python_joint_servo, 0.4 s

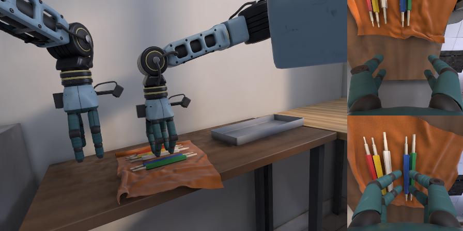R joints 85 -9 -104 68 -90 75 86, 430 115 41, 0 0 -100, -99 15 0, 12, tips 19 -14 131, 19 14 131, -19 13 130, -19 -14 131. L joints 106 63 -119 110 -88 74 -144, 446 283 91, 0 0 -100, -99 15 0, 90, tips 19 55 132, 19 -52 132, -19 -52 132, -19 52 132. Torso joints 640. Base. Camera -17 326 216, 85 -49 -18, -51 -85 -11
right.servo_j([1.485, -0.148, -1.824, 1.192, -1.564, 1.311, 1.503])
right.gripper.move(0.012)
right.move_thumb(0.019, -0.014, 0.131)
right.move_index(0.019, 0.014, 0.131)
right.move_middle(-0.019, 0.013, 0.130)
right.move_ring(-0.019, -0.014, 0.131)
left.servo_j([1.856, 1.095, -2.080, 1.918, -1.537, 1.286, -2.509])
left.gripper.move(0.090)
left.move_thumb(0.019, 0.055, 0.132)
left.move_index(0.019, -0.052, 0.132)
left.move_middle(-0.019, -0.052, 0.132)
left.move_ring(-0.019, 0.052, 0.132)
torso.move(0.640)
base.move(0.000, 0.000, 0.000)

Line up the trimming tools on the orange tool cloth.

right.servo_j([1.467, -0.170, -1.815, 1.036, -1.546, 1.319, 1.369])
right.gripper.move(0.021)
right.move_thumb(0.019, -0.018, 0.132)
right.move_index(0.019, 0.019, 0.131)
right.move_middle(-0.019, 0.019, 0.131)
right.move_ring(-0.019, -0.019, 0.132)
left.servo_j([1.849, 1.074, -2.074, 1.890, -1.528, 1.284, -2.517])
left.gripper.move(0.112)
left.move_thumb(0.019, 0.067, 0.132)
left.move_index(0.019, -0.066, 0.131)
left.move_middle(-0.019, -0.066, 0.131)
left.move_ring(-0.019, 0.065, 0.131)
base.move(0.000, 0.000, -0.001)
